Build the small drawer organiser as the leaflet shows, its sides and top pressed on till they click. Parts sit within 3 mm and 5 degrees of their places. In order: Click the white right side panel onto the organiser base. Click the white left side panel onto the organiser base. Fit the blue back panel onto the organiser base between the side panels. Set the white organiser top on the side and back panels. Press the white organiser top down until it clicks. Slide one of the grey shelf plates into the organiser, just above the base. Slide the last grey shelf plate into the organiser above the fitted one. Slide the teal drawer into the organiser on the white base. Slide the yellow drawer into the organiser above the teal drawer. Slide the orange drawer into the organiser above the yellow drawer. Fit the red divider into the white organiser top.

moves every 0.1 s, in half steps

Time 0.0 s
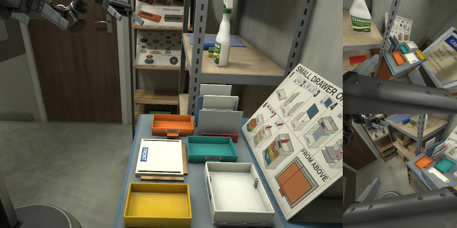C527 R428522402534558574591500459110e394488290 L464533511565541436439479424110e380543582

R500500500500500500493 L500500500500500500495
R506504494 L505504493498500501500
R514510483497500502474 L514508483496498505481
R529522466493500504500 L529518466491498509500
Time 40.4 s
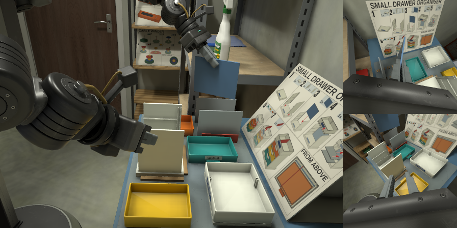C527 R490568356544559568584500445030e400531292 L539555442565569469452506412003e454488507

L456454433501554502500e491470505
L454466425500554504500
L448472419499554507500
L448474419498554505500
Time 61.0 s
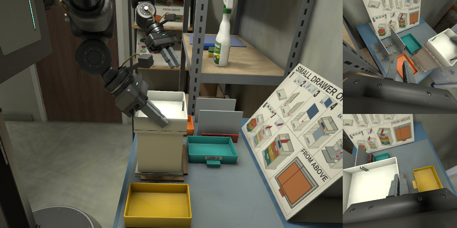C527 R500574380571571500499501400002e468485337 L508564462552569450431500428016e453489552

hold
R501502502500500500500
hold
hold
R500500500
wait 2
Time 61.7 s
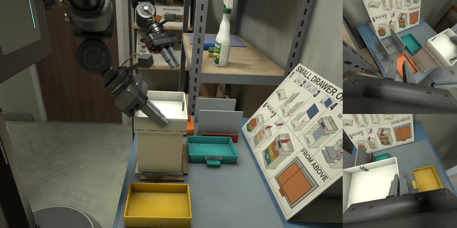C527 R500574380571571500499500400002e468485337 L508564462552569450431500428016e453490552

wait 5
R500500500500500500516
hold
hold
hold
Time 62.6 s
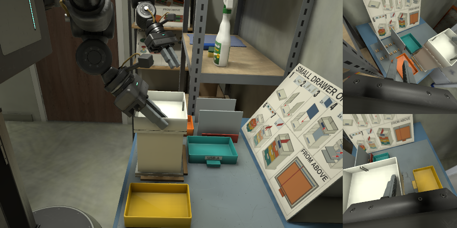C527 R500574380571571500499500400018e468485338 L508564462552569450431500428016e453489552

hold
hold
R500496500
R500488500
R501476502
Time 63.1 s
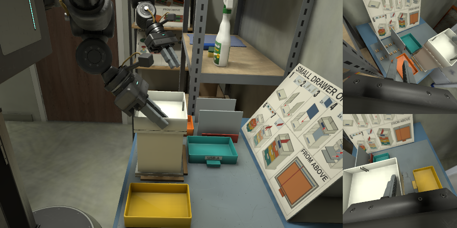C527 R500573380571571500499500400018e468484337 L508564462552569450431500428016e453489552

R500464504
R498460508499500503495
R497470520499500507500
R499482535500500512489
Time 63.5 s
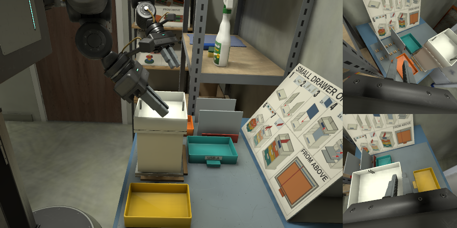C527 R500566382569572500499500400013e466477337 L508564462552569450431500428016e453489552

R497494552500500516500
R496500564502500520495
R497508561501500518500
R497518552499500514500e512502546
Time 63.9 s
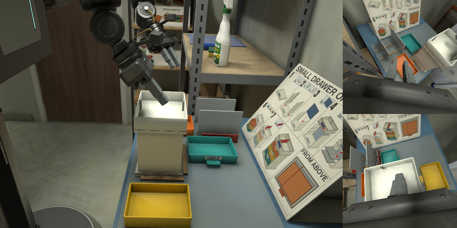C527 R499566394560580500499500400000e467476345 L508564462552569450431500428016e453489552

R498532538500500509500
R498540526500500504500
R500540516
R500530512
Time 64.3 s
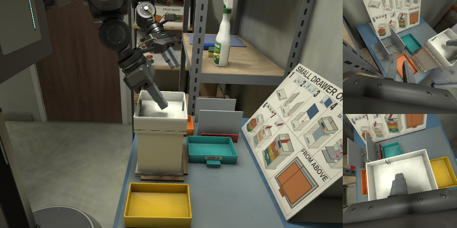C527 R499573400556583499499500400000e470480353 L508564462552569450431500428016e453489552

R498516505
hold
hold
hold
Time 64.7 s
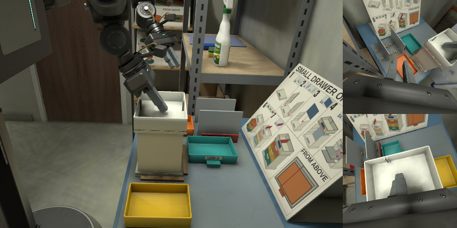C527 R499575401556583500499500400000e471482354 L508564462552569450431500428016e453489552

hold
R500502500
R500506500
R500510500
R500512500
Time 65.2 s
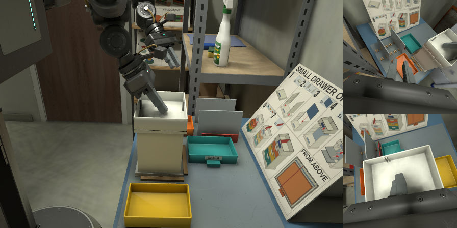C527 R499577401556583500499500400000e471483354 L508564462552569450431500428016e453489552

R500512500
R500516500
R500520500
R500524500
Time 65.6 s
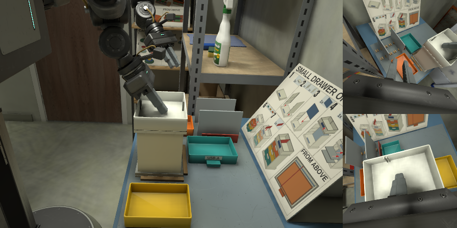C527 R499577401558582500499500400000e472483354 L507563462553569450431500428016e453489552

R500526500500500504500
hold
R503502501499500503500
hold
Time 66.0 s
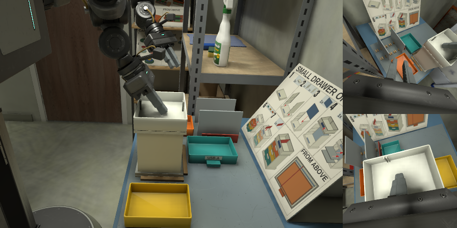C527 R499577401558582499499500400000e472484355 L507564462552569450431500428016e453490552

hold
R499504498501500502500
hold
hold
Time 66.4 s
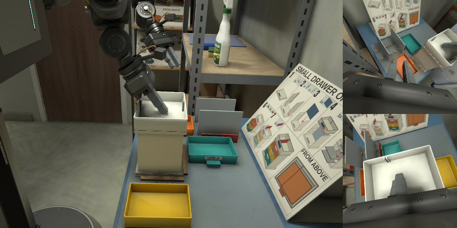C527 R499577401557582500499500400000e472484354 L507563462552569450431500428016e453489552

R495490498500500504500 L502502499497496502500
R490476499 L503502498493492504500
R486452499e481450499 L505500497490486508500
R481438499500498500510e469424506 L507500496485478510500
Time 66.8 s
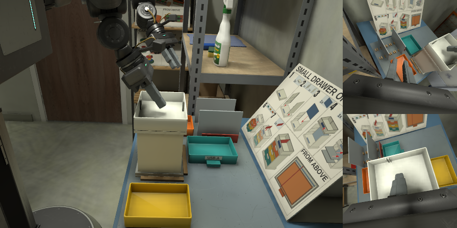C527 R497570400556583500499500400000e470478353 L509564462553568450437493423016e454490552

R483442498499496498506e470432499 L509500495478472514500
R485456494501494497510e477458483 L511502496473466517500
R493474488501488497500e485484465 L516502496471462518500
R497486483503482496519e491498446 L518504492471460518500
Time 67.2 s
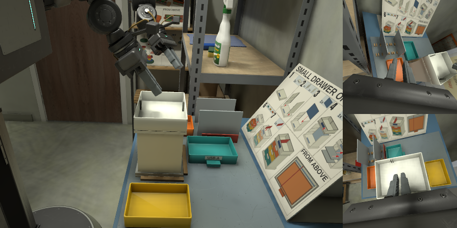C527 R495562400557582503504500400007e464468350 L511564461557566451456474414016e455492551

R498494476503472494500e490516416 L516504491472460520500
R498496471504464491508e484534385 L514502492472460520500
R497496465507460487500e471552361 L512502493469462519500
R497494461507460484500 L514502492469462519500
